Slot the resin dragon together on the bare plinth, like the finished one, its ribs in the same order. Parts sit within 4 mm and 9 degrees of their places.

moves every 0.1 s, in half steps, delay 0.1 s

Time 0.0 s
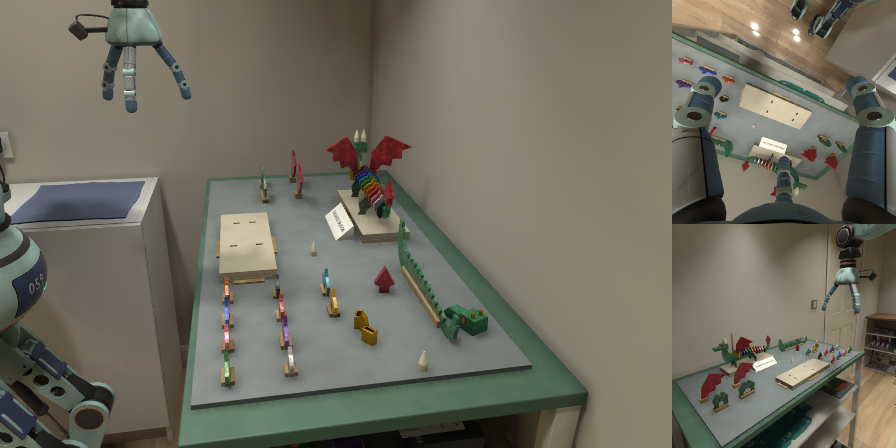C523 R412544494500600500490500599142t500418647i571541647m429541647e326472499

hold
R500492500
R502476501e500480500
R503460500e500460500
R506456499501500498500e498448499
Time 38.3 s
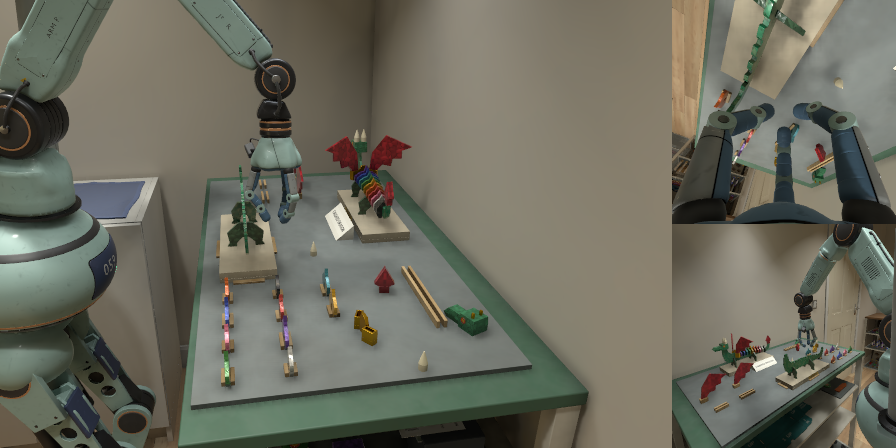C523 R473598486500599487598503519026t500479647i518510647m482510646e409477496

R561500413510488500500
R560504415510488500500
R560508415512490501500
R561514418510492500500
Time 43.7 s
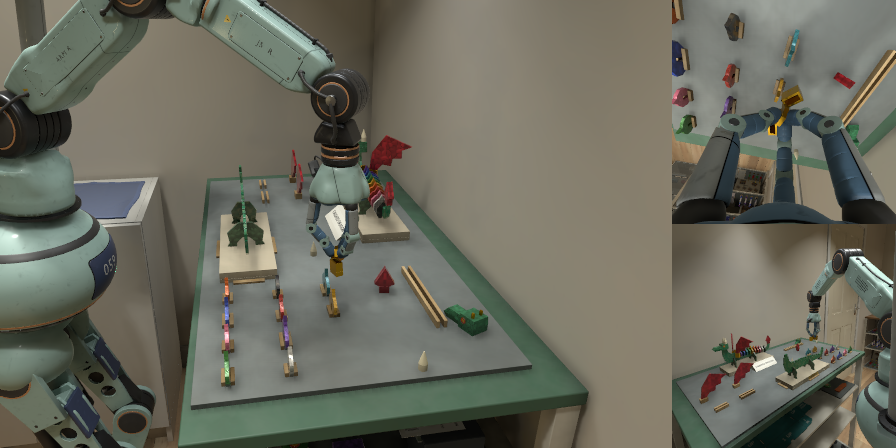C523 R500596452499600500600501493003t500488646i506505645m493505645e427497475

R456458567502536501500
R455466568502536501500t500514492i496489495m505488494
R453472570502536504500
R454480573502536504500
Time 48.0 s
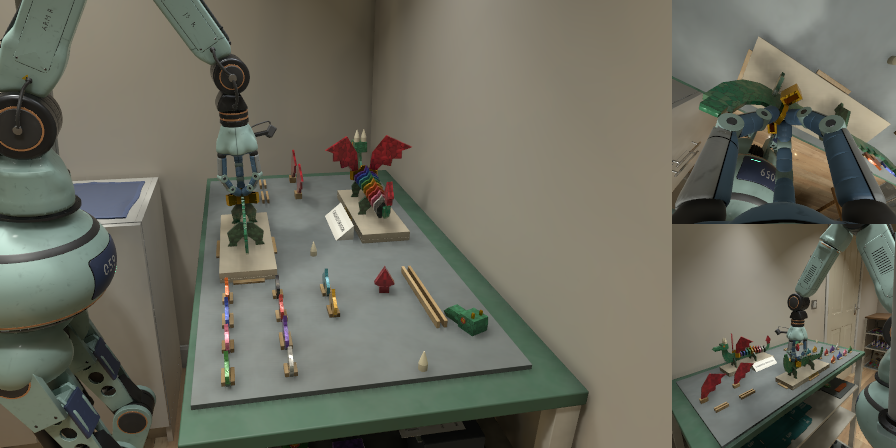C523 R447600529502600505518505402007t500485647i508505644m492505644e395470507

Rt500494500i507504502m493504502
hold
R501490498t500500501i502501501m498501501
R502474494500498500500
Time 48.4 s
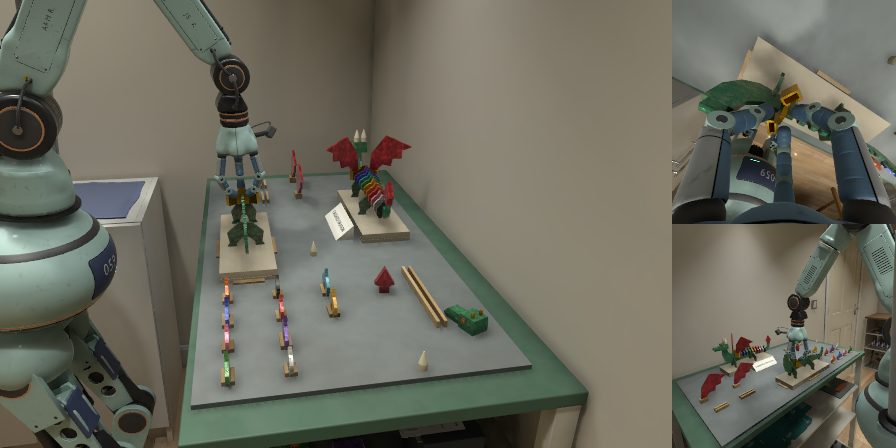C523 R447600529502600505518505402025t500478646i517510646m483510646e395470507

R507462478500490500500m499501500
R514460453500478500500
R521464434497470500500
R527470420497464500500
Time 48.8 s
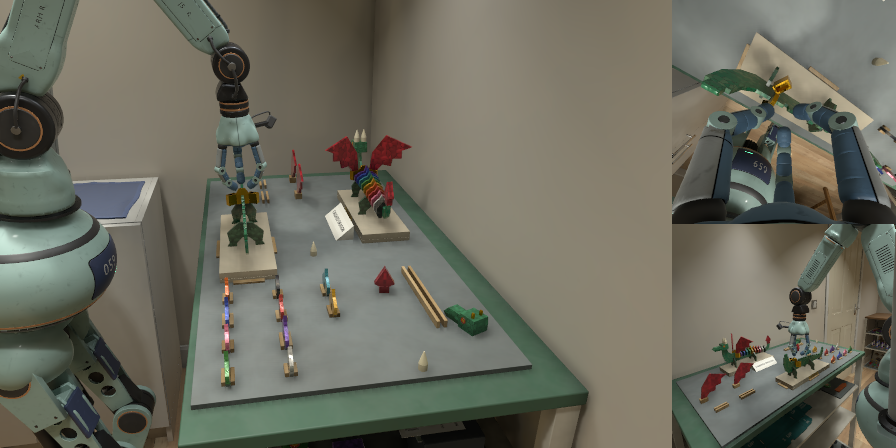C523 R449593524502600506526505404026t500479647i518510646m482510646e390468503

R529480414497464500500
R529492410497462500500
R531498411497462500500
R529500410497464500500
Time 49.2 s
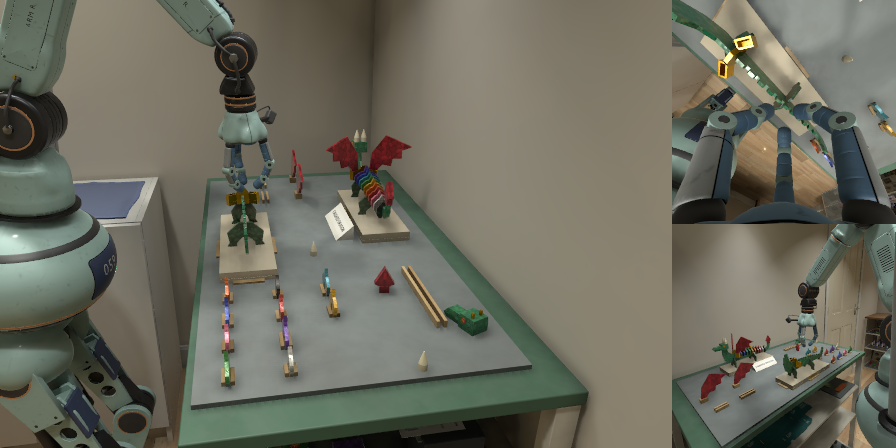C523 R455589506500600505552504414026t500479647i518510646m482511646e391468498

R530502408496462499500
R530502408496462499500
R530500408498462499500
R530500408498462499500
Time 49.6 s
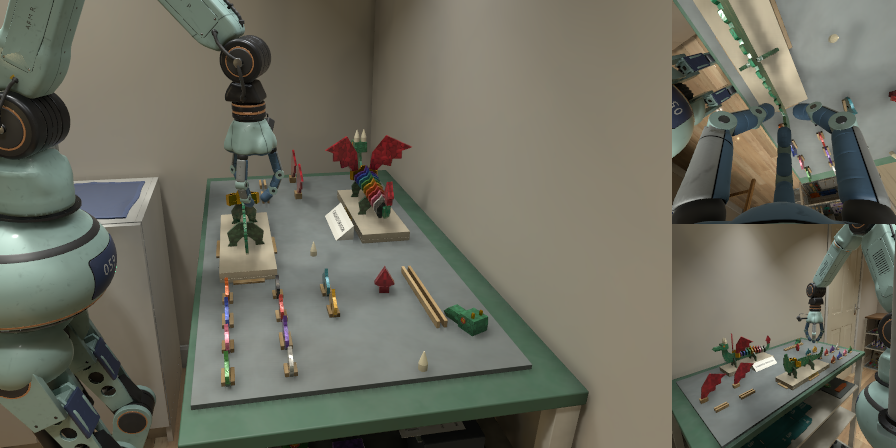C523 R461589486499600504573503432026t500479647i518510646m482511646e396470492

R530504413496464499500
R530508413496462499500
R529516414497462498500
R529522414498462499500
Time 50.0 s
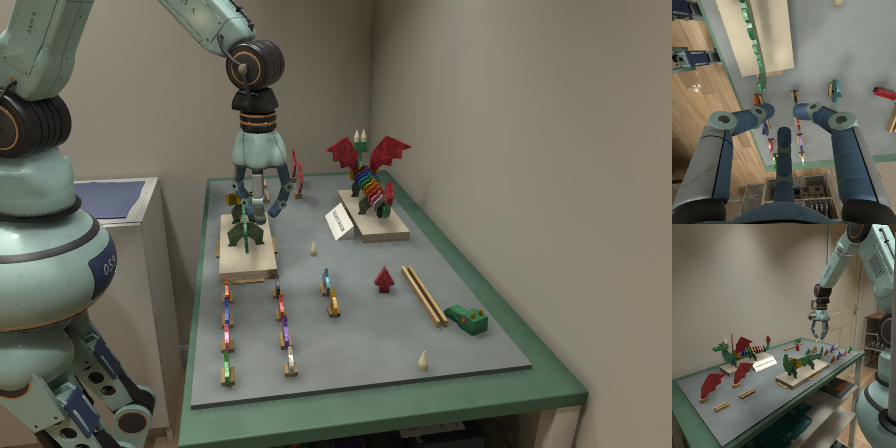C523 R468589467498600502589502455026t500479647i518510646m482511646e403474485

R527528416498464499500
R525536419497464498500
R525542422497462498500
R525548422498462499500
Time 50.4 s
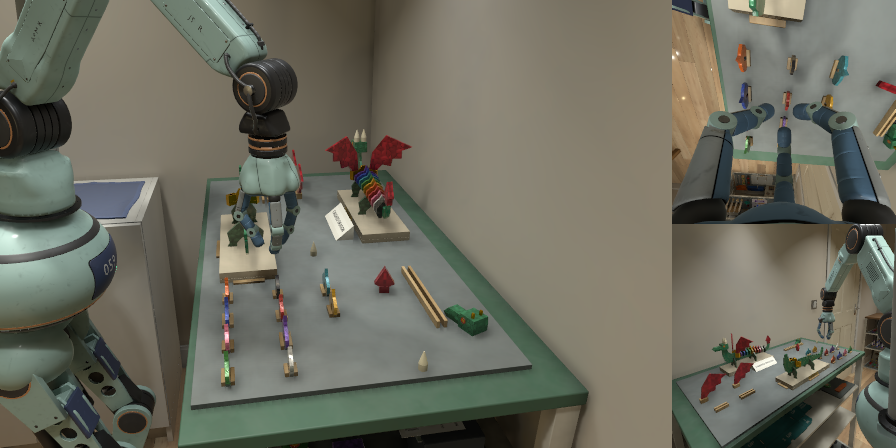C523 R473595448499600502598501481026t500479647i518510646m482511646e411481476

R526550425498464499500
R524548431497466498500
R517540443497472498500
R512528459498480499500
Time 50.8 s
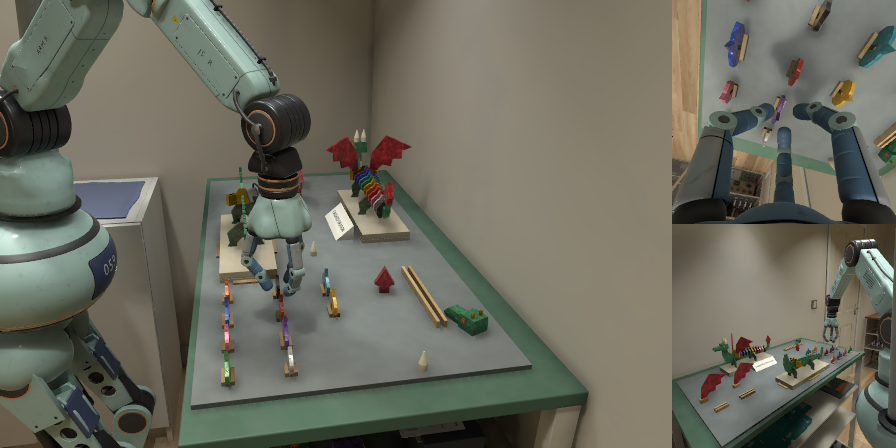C523 R479606432499600501600501509026t500479647i518510646m482511646e419491466

R508514479498488499500
hold
hold
hold
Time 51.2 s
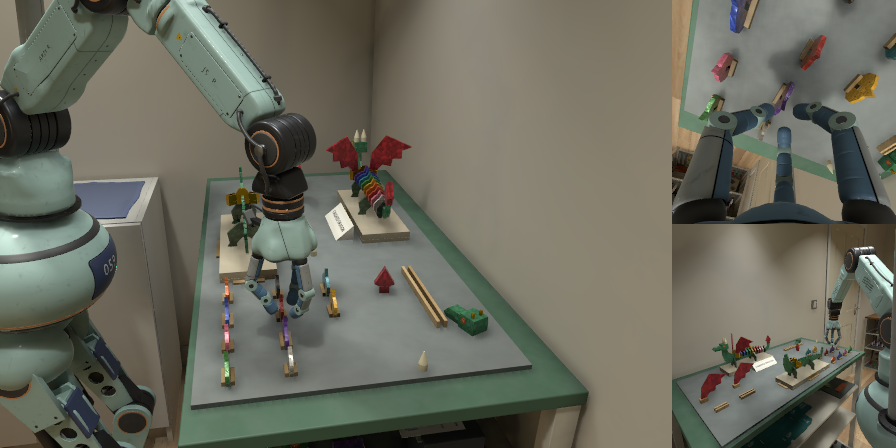C523 R481610426500600500598500519026t500479647i518510646m482511646e421495462

R500500500
hold
hold
R499512502500502500500
R499524502
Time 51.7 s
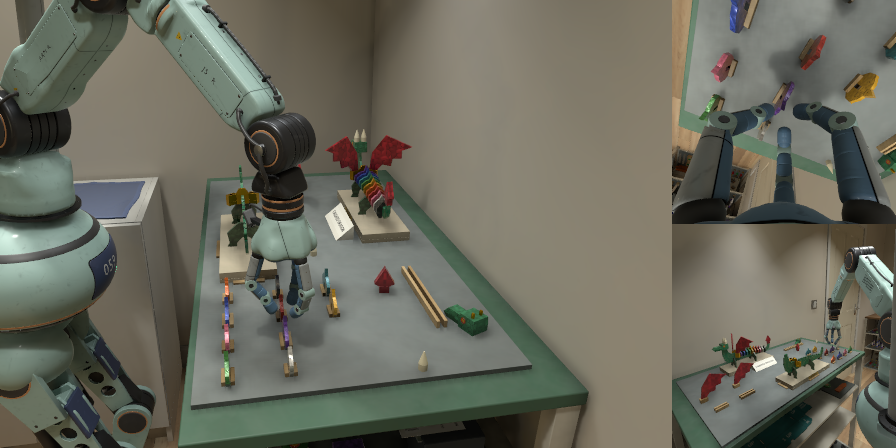C523 R481610426500600500598500519026t500479647i518510646m482511646e421495463

R500534503502502501500
R502534501
R500530500
R500524500
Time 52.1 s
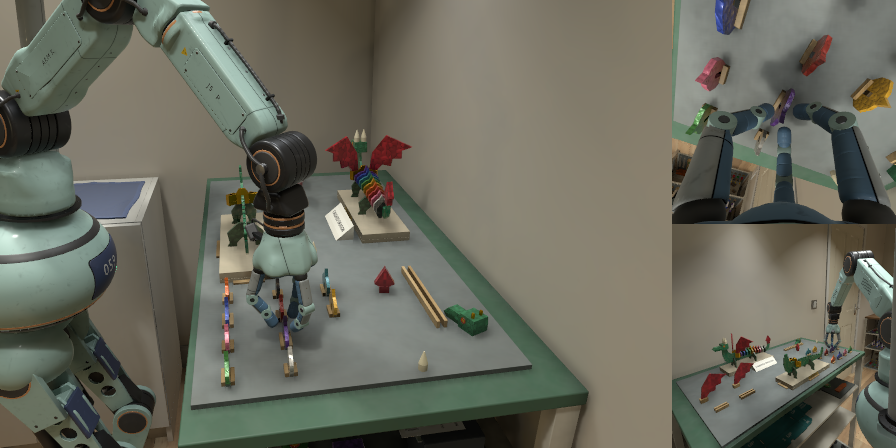C523 R481617427500600501598500517026t500479647i518510646m482511646e423499461

hold
R500504500
Rt500506499i496498500m504498500
hold
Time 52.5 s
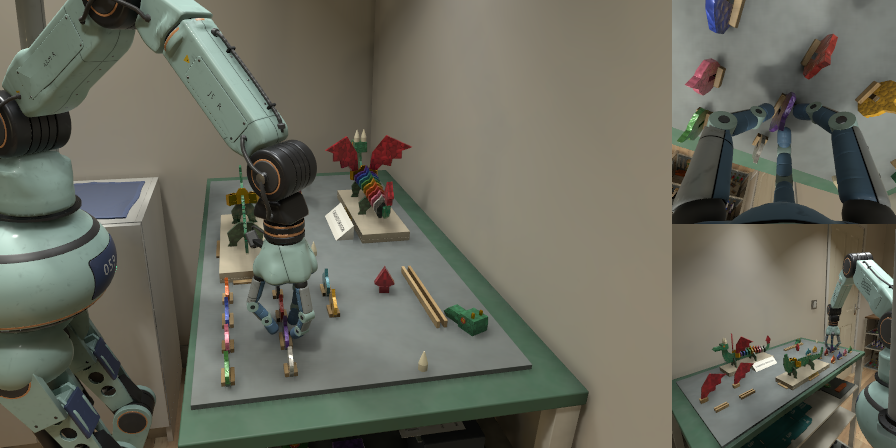C523 R481619427500600501598500517026t500479647i518510646m482511646e424500461

Rt500505500i496498500m504497500
Rt500504500i496498500m504497500
Rt500504500i496498500m504497500
Rt500505500i496498500m504498500
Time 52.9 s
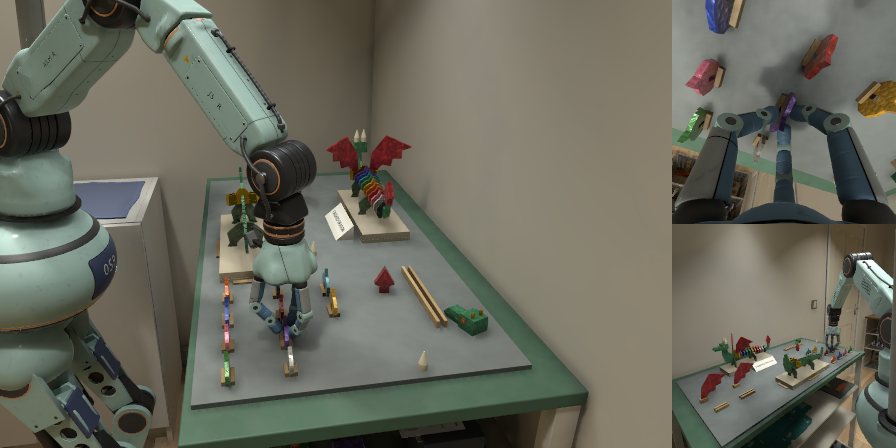C523 R481619427500600501598500517014t500486646i513508646m487508647e424500461

Rt500502500i496497500m504497500
Rt500499500i496497500m500499500
Ri495496500m499500500
Ri495496499
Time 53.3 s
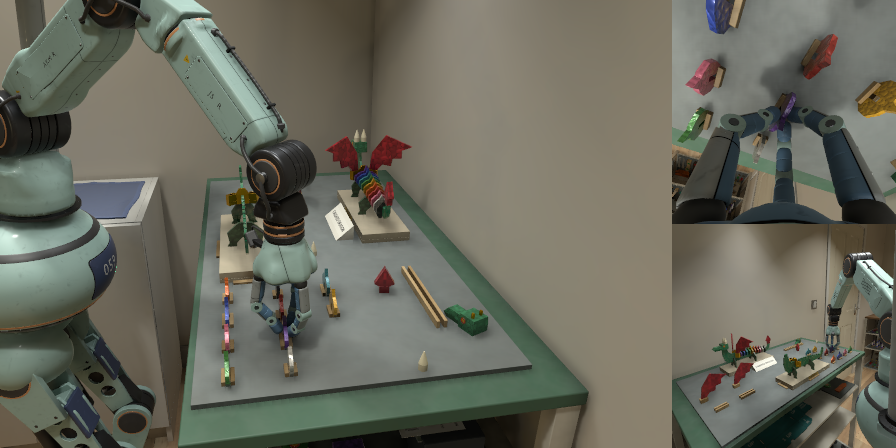C523 R481619427500600501598500517009t500486647i510506647m489506647e424500461

Ri495496499
Rt500506497i495496496m507496496
Rt500511495i490493493m513493493
Rt500514493i487491490m516491491
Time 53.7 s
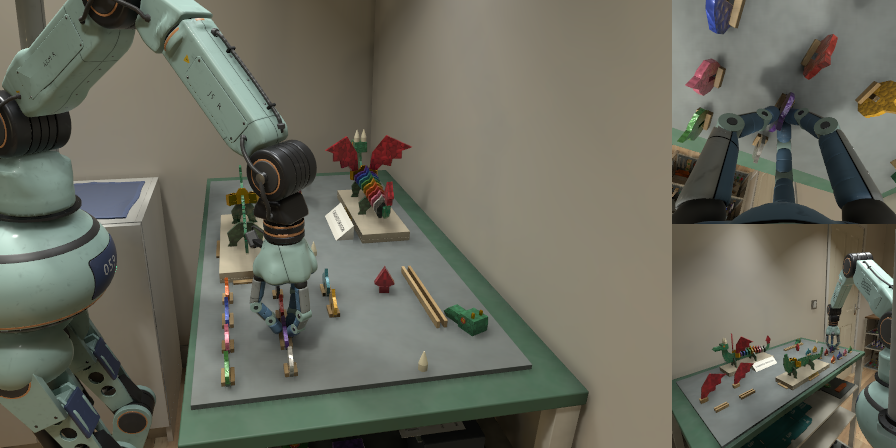C523 R481619427500600501598500517005t500486646i506505647m491505646e424500461

Rm511492493
Rt500512494m511492493
R500496500
R499482502500498500500
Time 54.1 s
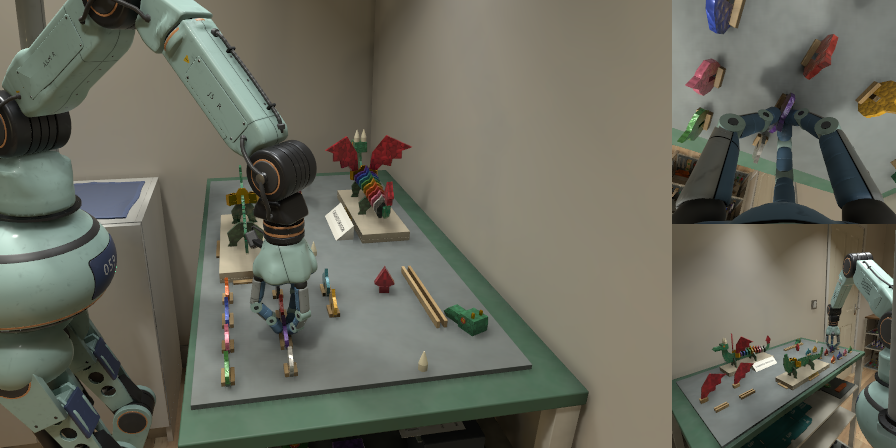C523 R481619427500600501598500517002t500487646i505504646m494505645e424500461

R497466508500496500500
R491454526500486500500
R486446547500474500500
R482438561499466502500
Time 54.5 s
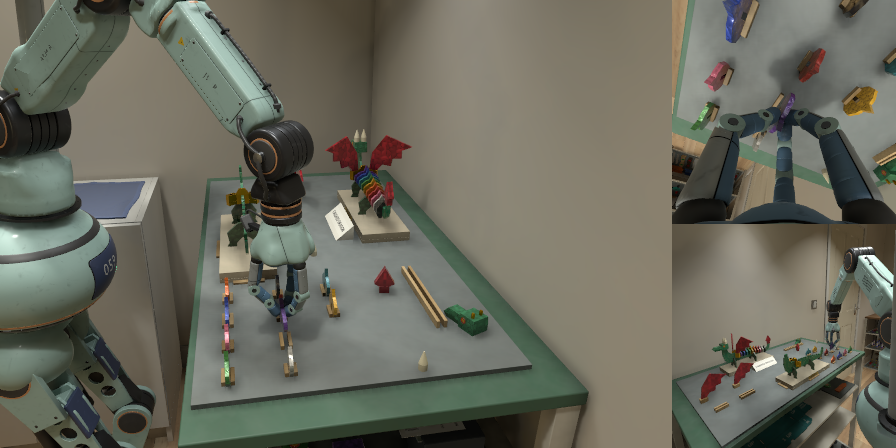C523 R479611431500600500597500525002t500487646i505504646m494505645e422495463

R479436566499464502500i489490492
R477436568500462503500
R476438569500462503500
R477446572500462503500
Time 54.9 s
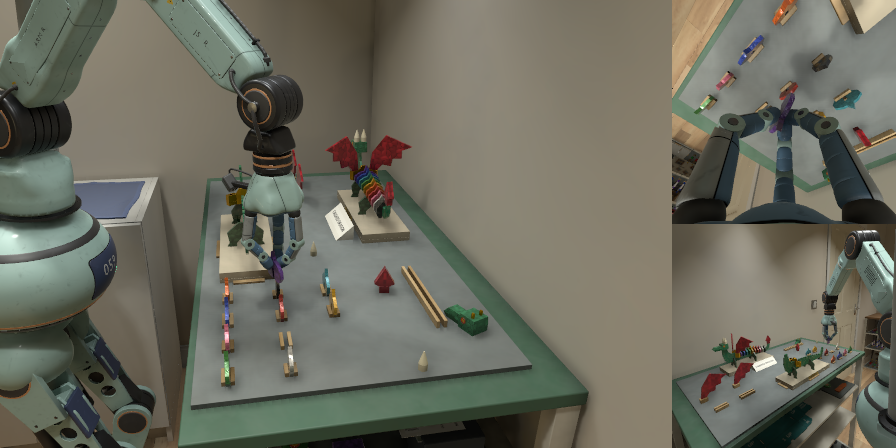C523 R475598445499600499586501550002t500487646i506504646m494505645e414484473

R476452577499462502500
R475462578499464502500
R474470583500464503500
R473480584500462503500
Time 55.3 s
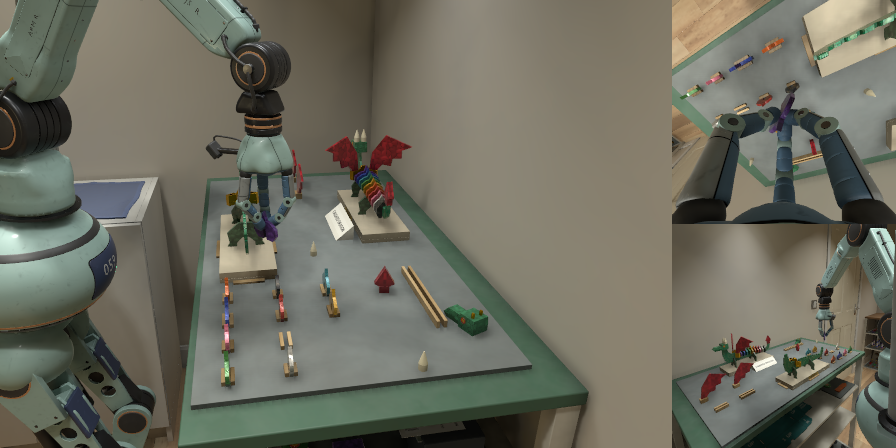C523 R469588462499600498569502572002t500487646i506504646m494505645e404475483

R471486586500462500500
R471492590500462500500
R471498593500464503500
R471504593500464503500
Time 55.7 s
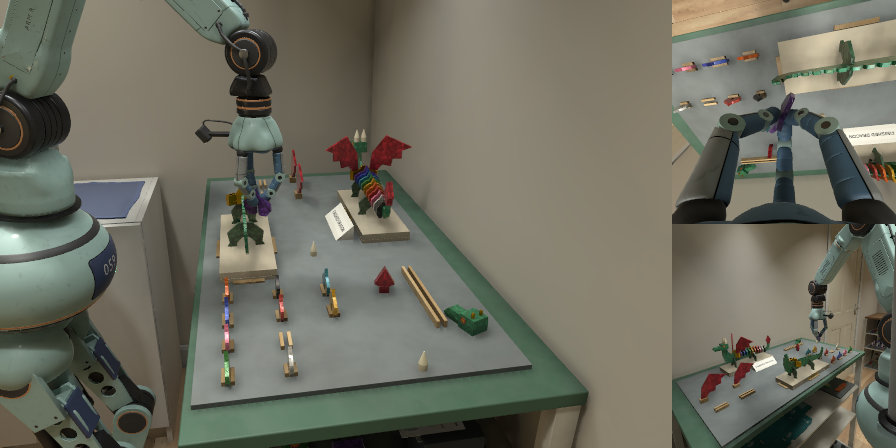C523 R463585481499600497545503589002t500487646i506504646m494505645e396470491

R471506590500462500500
R470510592500462500500i490490492m511491492
R470512592500462500500
R470516592502462501500
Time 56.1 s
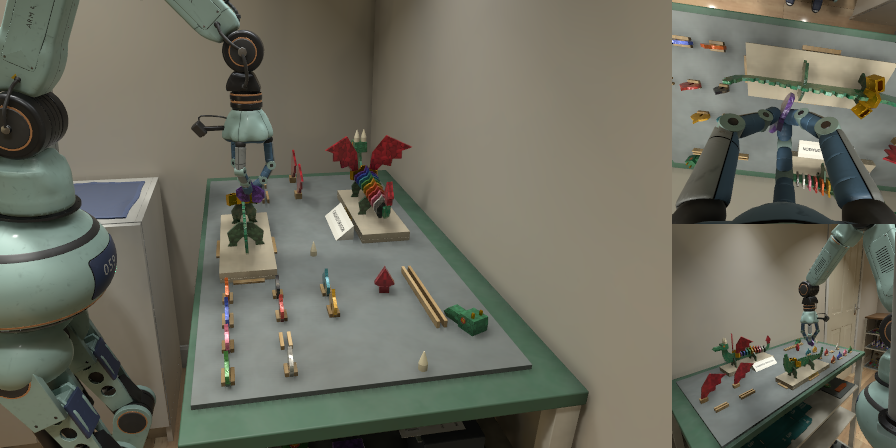C523 R456587501499600495519505598002t500487646i506504646m494504645e392468497

R472520589502464501500
R471522586500466500500
R474518575500468500500
R480514557500476500500
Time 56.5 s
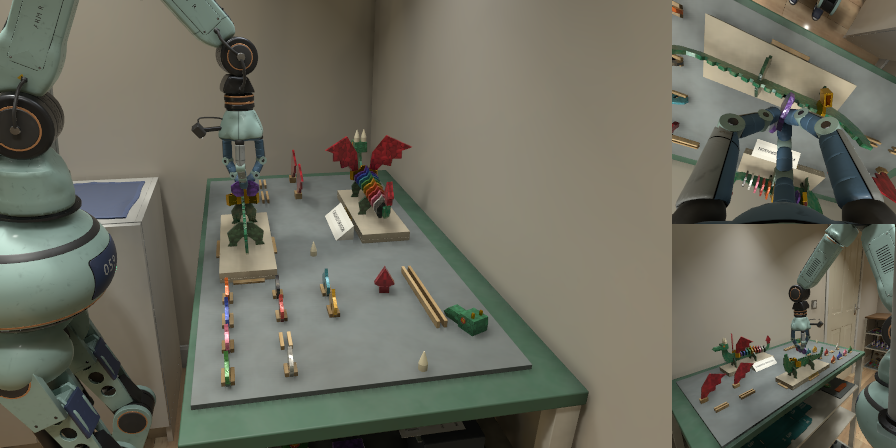C523 R450591520501600495492506600002t500487646i506504646m494504645e391468503

R488510536502484501500
R494504518502492501500
hold
R500500500
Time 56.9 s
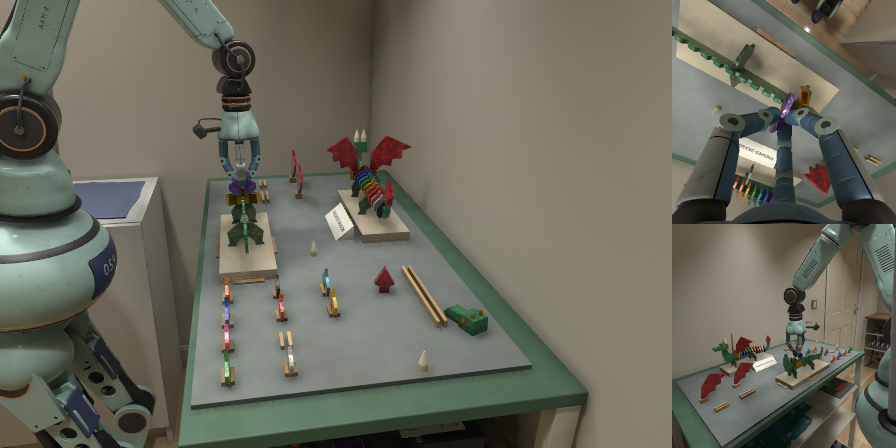C523 R448593527501600495481505598002t500487646i506504646m494504645e391469506

hold
Ri491490493m511490491
hold
hold
R498504499500504500500
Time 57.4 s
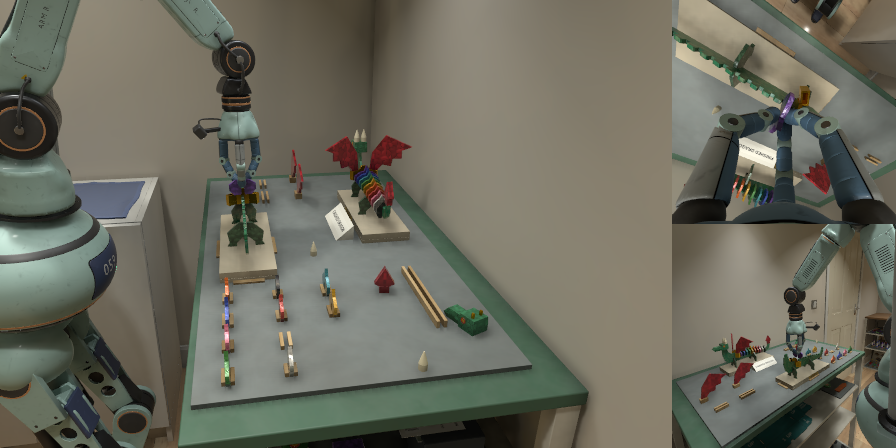C523 R448593527501600495481505598002t500487646i506504646m494504644e391469506

R497510500501508498500
R497512500
R500512500
R500516500
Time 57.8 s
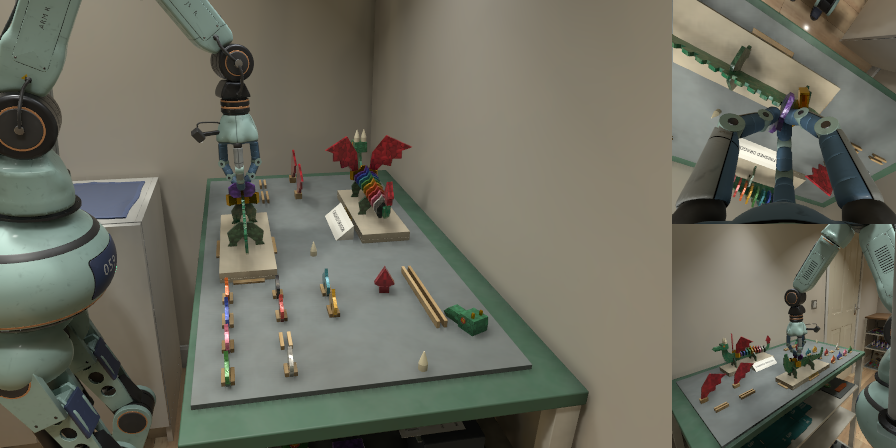C523 R448595527501600495485505599002t500487646i506504646m494504644e392469507

R500518500
R502518501
R502518501
R500512500
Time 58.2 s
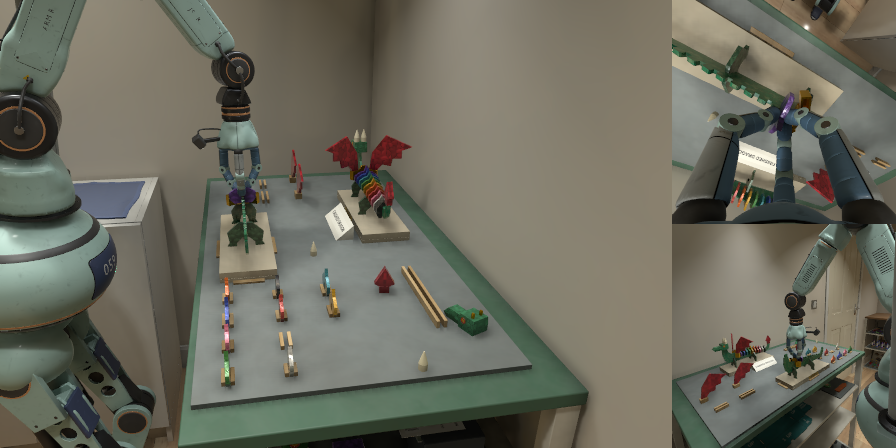C523 R448599527501600495485505599002t500487646i506504646m494504644e394470508

R500506500i492491493m511490491
hold
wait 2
Rt500506497i496495497m505495496
Rt500499500i499500500m500500501
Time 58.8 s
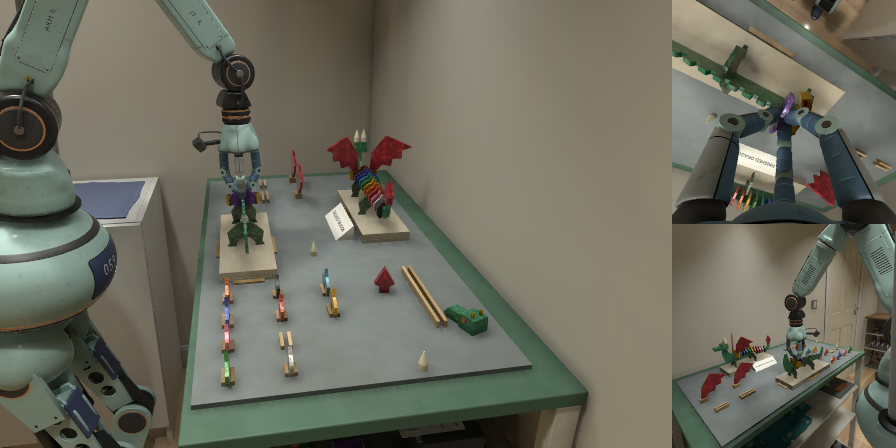C523 R448600527501600495485505599002t500487646i506504646m494504644e395471508

Rt500498500i502501500m498501500
Rt500496500i504502500m496502500
hold
hold
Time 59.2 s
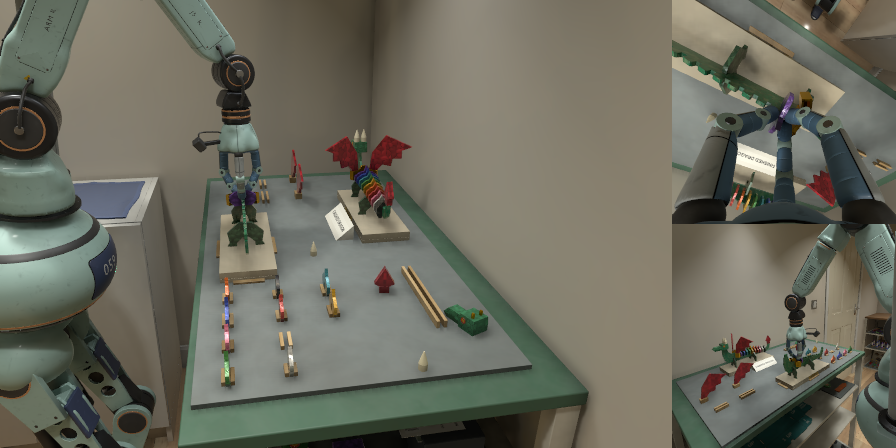C523 R448600527501600495485505599007t500484647i508505646m492505645e395471508

Rt500501500i505503500m497501501
Rt500501500m496502501
R500490500i504502501m496502502
R500474500
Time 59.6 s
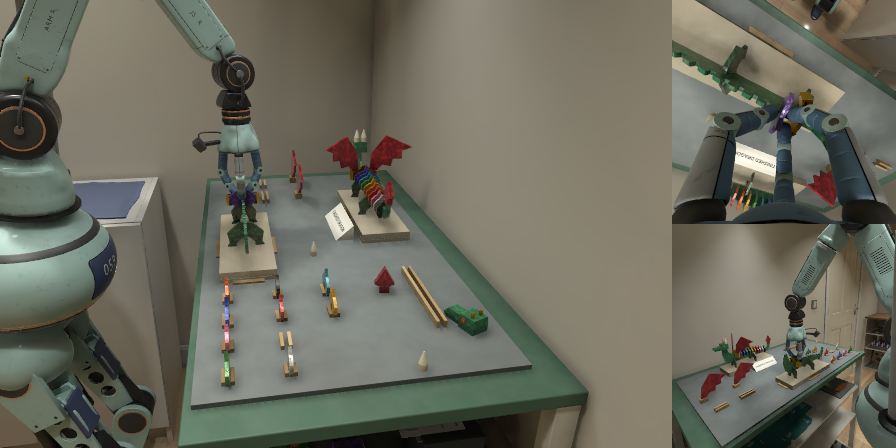C523 R448600527501600495485505599014t500483647i513507646m489507645e395471508

R499462502m498501501
R498456506503498500500t500499500i501501500
R497468510504496501500
R498488513507496500500
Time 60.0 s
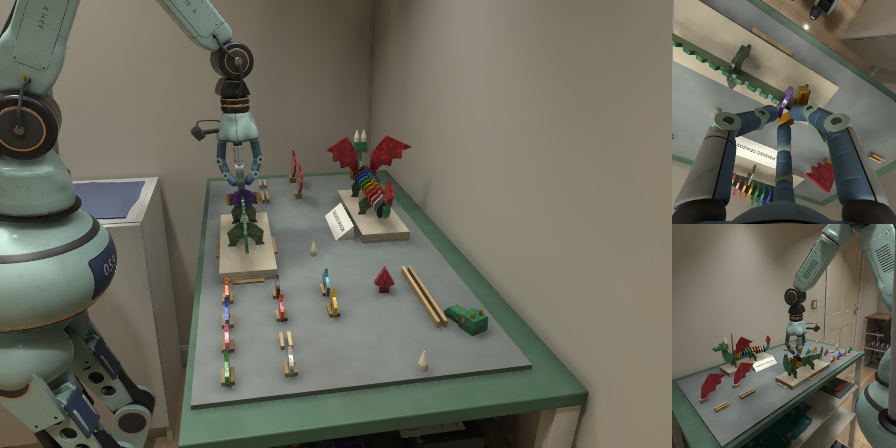C523 R448592527502600496484504599018t500483647i515508647m486508646e390468506

R499504512507496500500
R498514506
R499520502
R500520500
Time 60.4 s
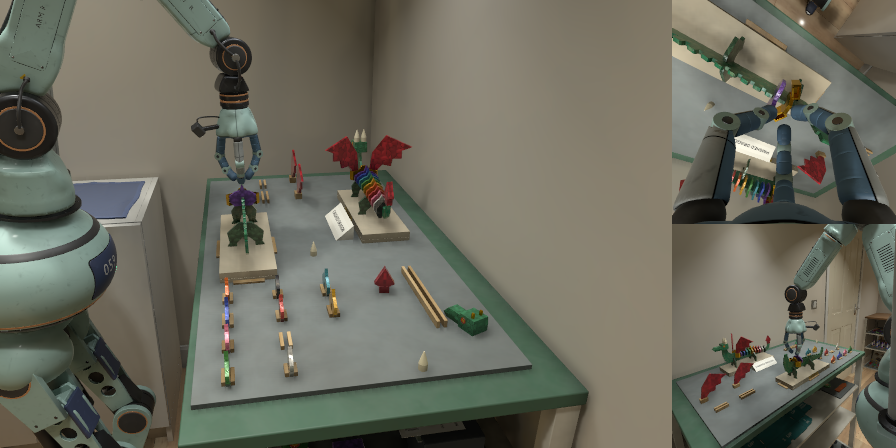C523 R447592530502600500482500598019t500483646i515509647m485509647e390468506

R502516501
R502510501
hold
Rt500499501
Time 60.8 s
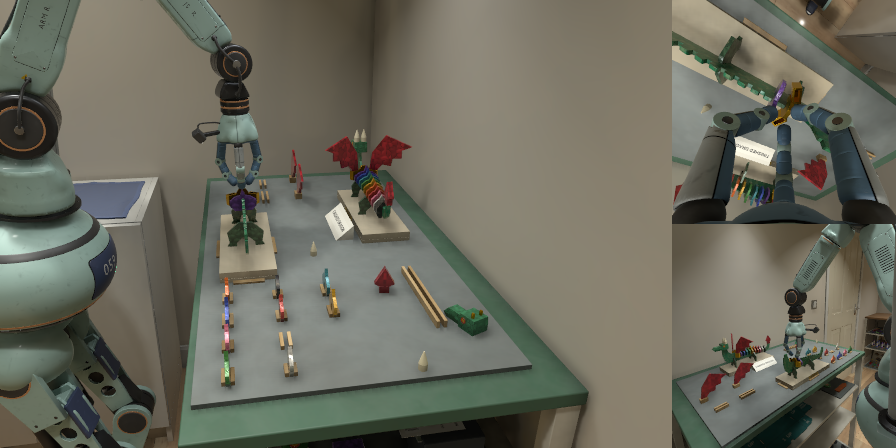C523 R447595530502600500482500598018t500483646i515509647m485509647e392469507

hold
Rt500498502
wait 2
R499494494503502500500t500493502i503502500m496502500
R502484484502508501500t500492502
R504484461500518500500t500495500
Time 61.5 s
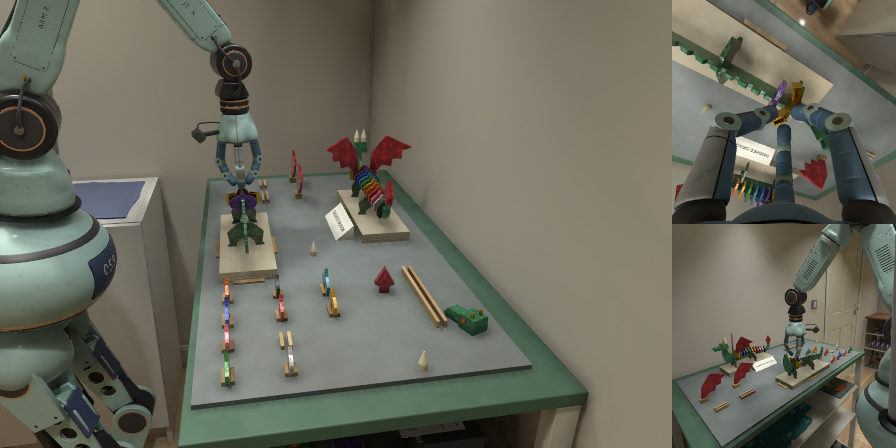C523 R447594529502600500482500598020t500482647i516509647m485509646e391468506

R507494440500528500500t500500499
R506500428500534500500t500502499
R507500423500536500500
R507500423500538500500
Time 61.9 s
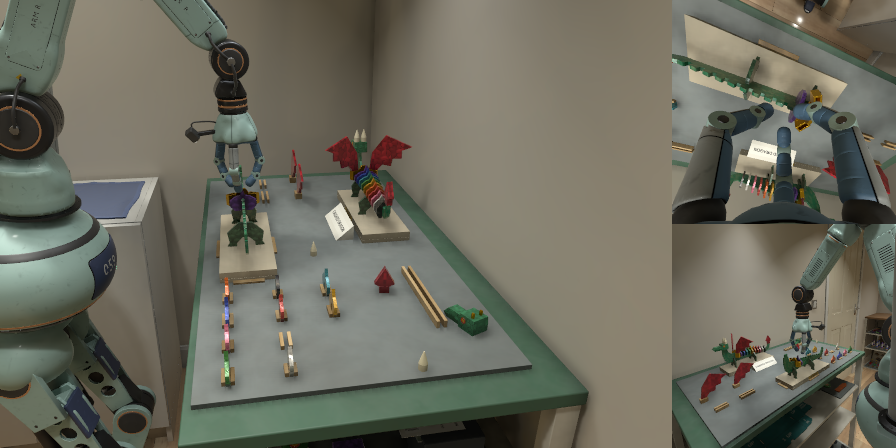C523 R448592518502600501501499600027t500478647i518511647m482511647e389467502

R508500422499538502500
R508500422499536502500
R509500424499536502500
R507500426498536499500
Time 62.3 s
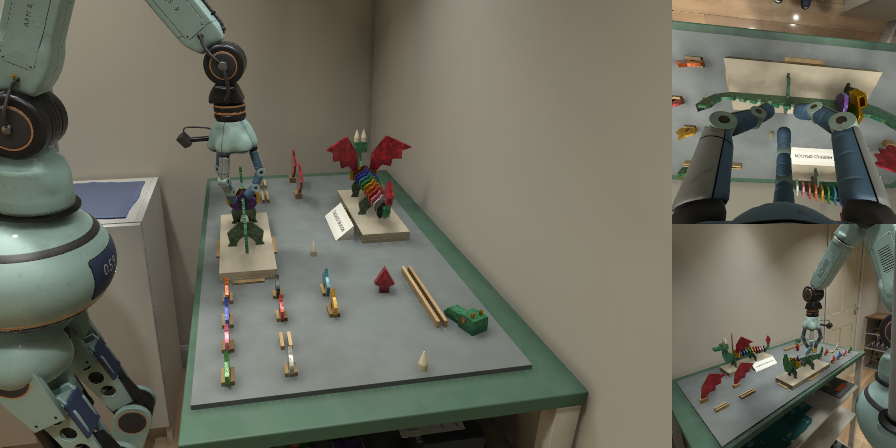C523 R450592501501600501529499596027t500479647i518511647m482511647e389467497

R507500423498536499500
R505500422499536502500
R507502423499536502500
R509506424497536500500
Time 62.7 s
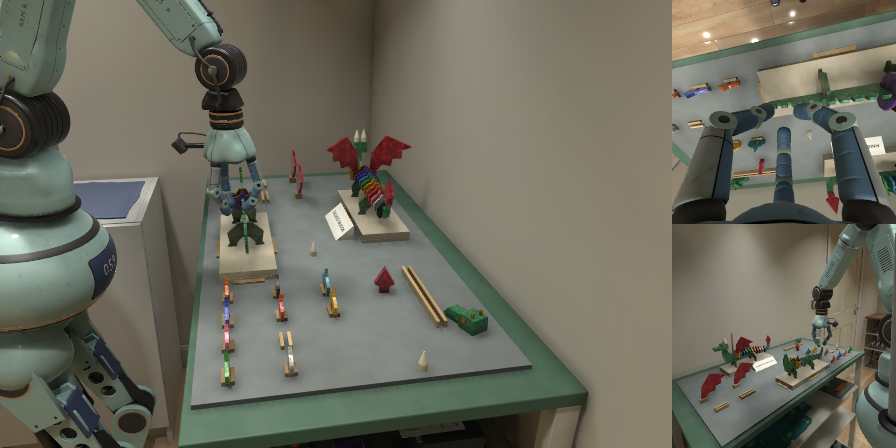C523 R451592484501600500554499584027t500479647i518511647m482511647e391468493

R507510426498538499500
R506518428500538500500
R507522430500536500500
R507528430499536502500
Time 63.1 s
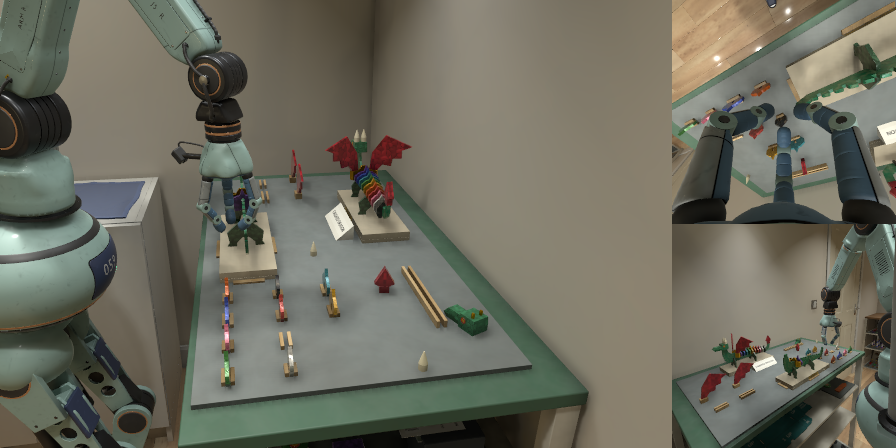C523 R453594468501600500575499566027t500479647i518511647m482511647e395470487

R507532433499536502500
R506536435500536500500
R506538435498536499500
R505538439498534499500
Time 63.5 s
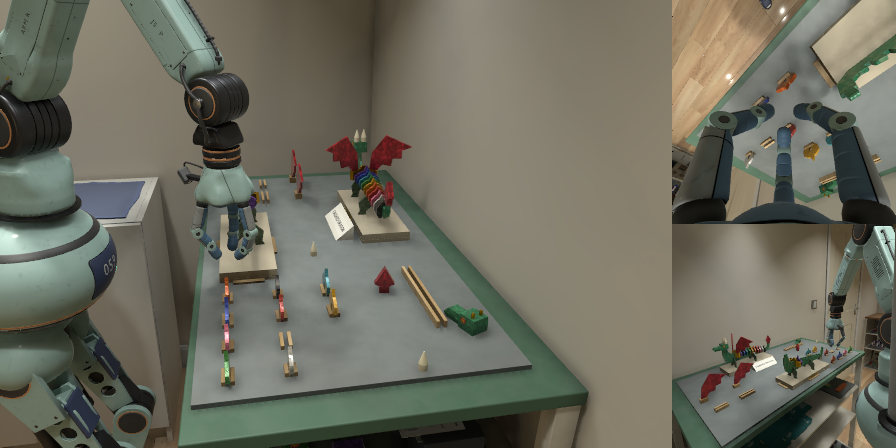C523 R454601453500600501590500543027t500479647i518511647m482511647e402474479

R505536446500530500500
R504528458500524500500
R503518472498516499500
R501508488
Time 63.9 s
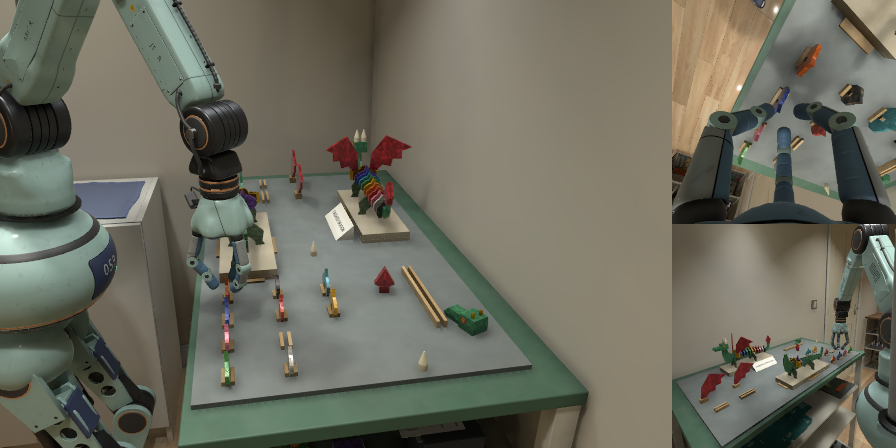C523 R455609442500600501598500522027t500479647i518511647m482511647e407480471

hold
hold
hold
hold
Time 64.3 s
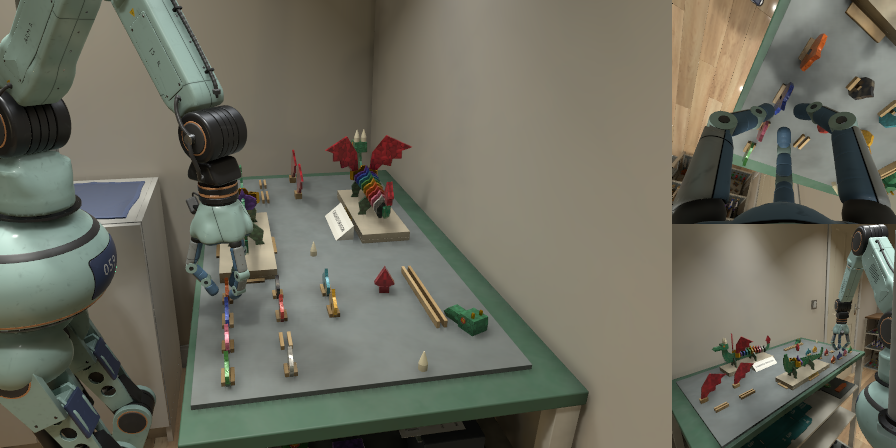C523 R455610440500600500598500519027t500479647i518511647m482511647e408481470

R499510502500502503500
R499524502
R500532503
R502534501
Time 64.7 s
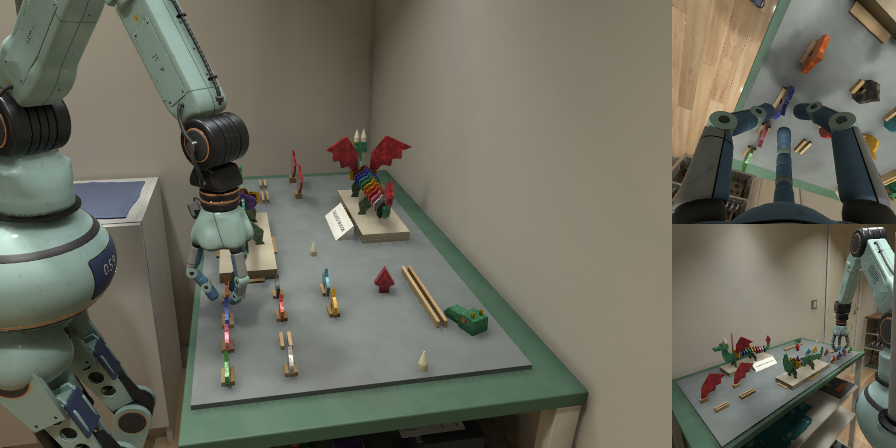C523 R455613441499600500598501518027t500479647i518511647m482511647e410482470

R500530500
R500524500
R500514500
hold
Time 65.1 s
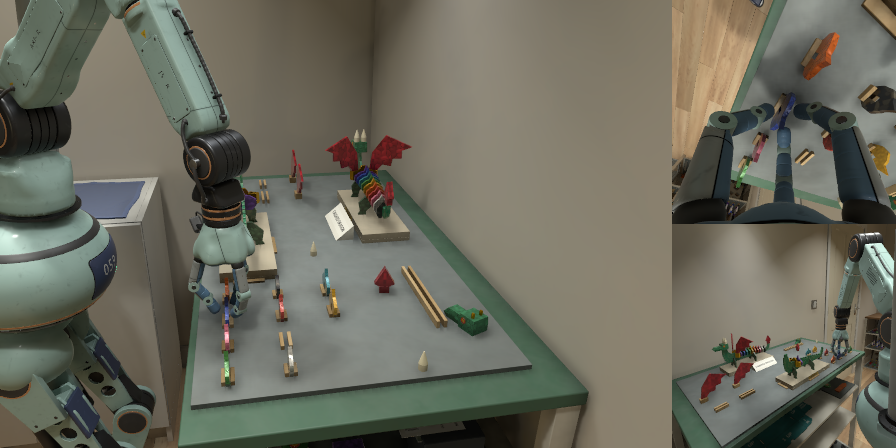C523 R455619441499600500598501518027t500479647i518511647m482511647e413485468

hold
Rt500506500i496497500m504498500
hold
Rt500506500i496497500m504498500
Rt500506500i495497500m504497500
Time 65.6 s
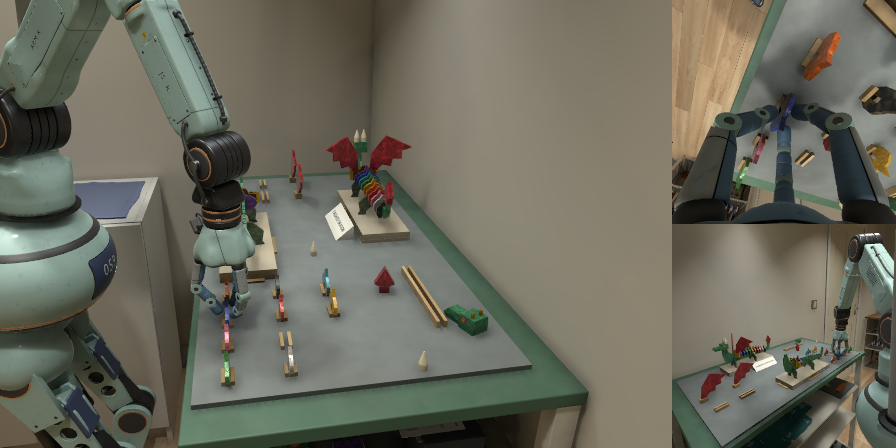C523 R455619441499600500598501518019t500484647i515509647m485509647e414486468

Rt500506500i495497500m504497500
Rt500506500i495497500m504497500
Rt500500499i499500499m505497499
Rm506497499
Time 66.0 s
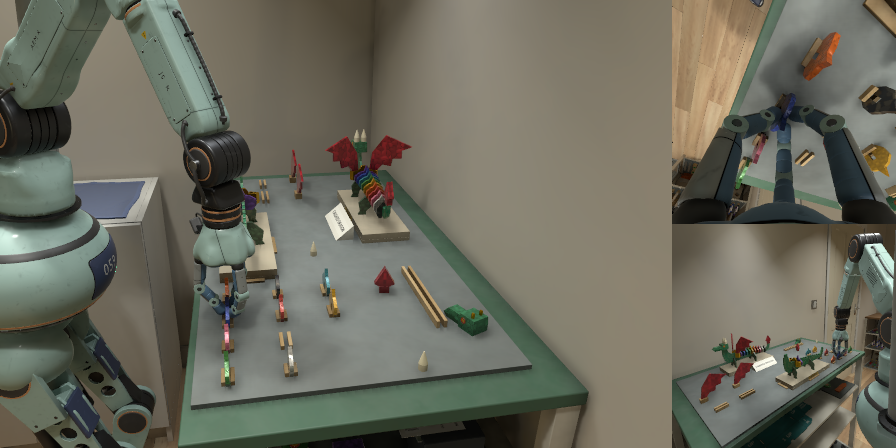C523 R455619441499600500598501518010t500488648i511507648m488507647e413486468

Rm506496499
Rt500508497i494495497m504497497
Rt500513495i488492494m507494494
Rt500516493i485490491m511492491
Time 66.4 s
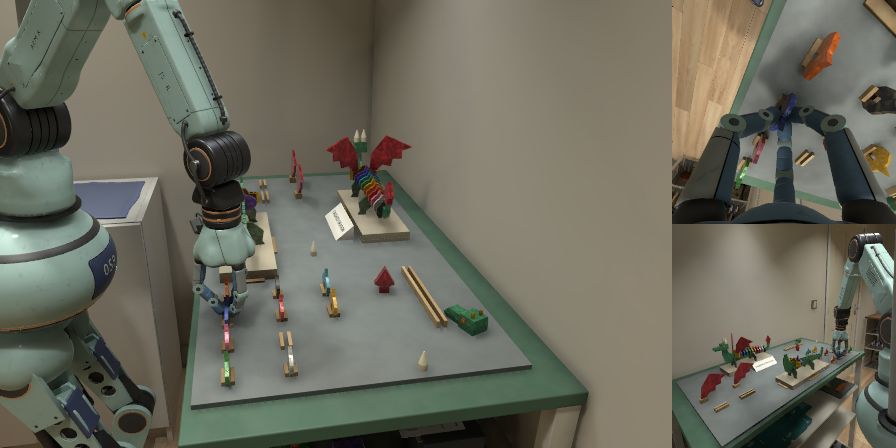C523 R455619441499600500598501518006t500488647i509506646m492506646e414486468

Ri488491493m510491492
Ri491491494m509490493
R500496500
R500482503t500513493i491490493
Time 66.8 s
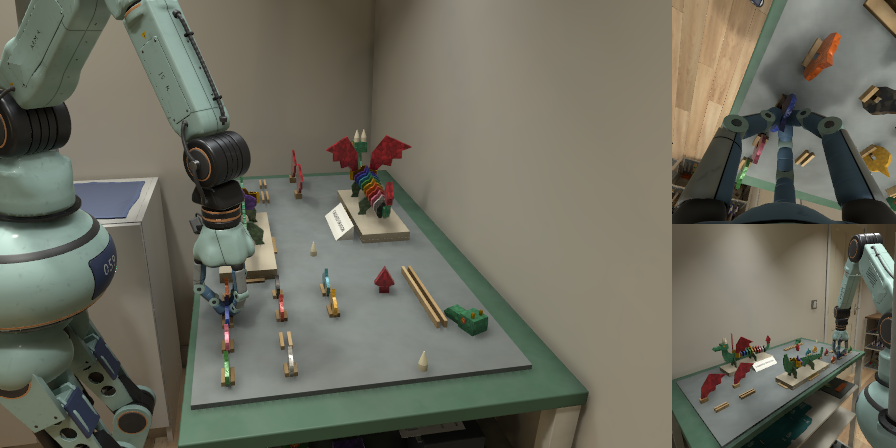C523 R455619441499600500598501518003t500489647i506506645m493506645e414486468

R500468507500496500500
R497458520500486500500
R497454535499474502500i492489493m508489493
R497450548499468502500
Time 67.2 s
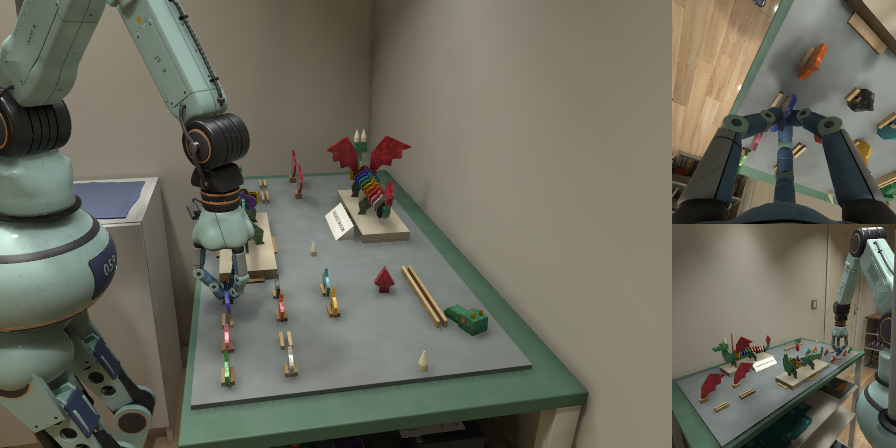C523 R455612444499600500597501525003t500489647i506506645m493506645e410482471

R496446552500464503500
R495446554500462503500
R495446554500462500500t500514493m507489494
R497452555500464500500
